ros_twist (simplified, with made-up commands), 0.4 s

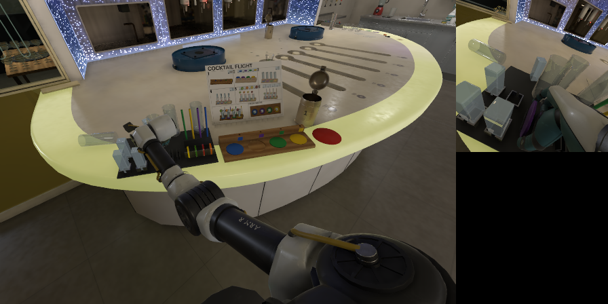R 729 -151 55, 11 28 -95, 93 -37 0, 51, tips 15 1 125, 15 90 125, 6 44 68, -10 40 60, -21 40 55. Base. Head -35 41. Camera 66 -51 595, 60 -43 -67, -58 -81 1

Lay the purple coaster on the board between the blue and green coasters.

twist: {linear: {x: 0.001, y: -0.001, z: 0.074}, angular: {x: 0.00, y: 0.00, z: 0.00}}
gripper: {position: 0.036}
thumb: {thumb_x: 0.000, thumb_y: 0.000, thumb_z: 0.000}
index: {index_x: 0.000, index_y: 0.000, index_z: 0.000}
middle: {middle_x: 0.000, middle_y: 0.000, middle_z: -0.010}
ring: {ring_x: 0.000, ring_y: 0.003, ring_z: -0.009}
little: {little_x: -0.001, little_y: 0.003, little_z: -0.005}
cmd_vel: {linear: {x: 0.000, y: 0.000}, angular: {z: 0.000}}
head: {pan: 0.00, tilt: 0.00}
